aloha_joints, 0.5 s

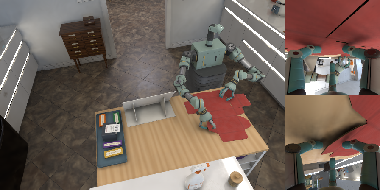R joints 82 35 -66 53 -117 84 91, 727 -270 23, 41 36 -84, 9 90 43, 55, tips 0 -35 136, 31 18 137, -30 18 137. L joints 61 30 -59 126 -146 83 116, 468 -28 25, 35 -67 -65, 64 68 -35, 61, tips 0 37 140, 32 -22 141, -34 -20 142. Torso joints 246. Base. Camera 1518 -889 1370, -69 9 -72, 21 97 -8
[1.058, 0.532, -1.026, 2.199, -2.540, 1.455, 2.021, 0.43, 0.000, 0.037, 0.140, 0.032, -0.022, 0.141, -0.034, -0.020, 0.142, 1.426, 0.603, -1.150, 0.930, -2.045, 1.471, 1.585, 0.38, 0.000, -0.035, 0.136, 0.031, 0.018, 0.137, -0.030, 0.018, 0.137, 0.246, 0.000, 0.000, 0.000]

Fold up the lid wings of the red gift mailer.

[1.037, 0.528, -1.035, 2.185, -2.532, 1.451, 2.022, 0.47, 0.000, 0.044, 0.143, 0.037, -0.019, 0.142, -0.034, -0.020, 0.142, 1.403, 0.585, -1.115, 1.073, -2.062, 1.399, 1.688, 0.38, 0.000, -0.035, 0.136, 0.031, 0.017, 0.137, -0.031, 0.018, 0.137, 0.245, 0.000, 0.000, 0.000]
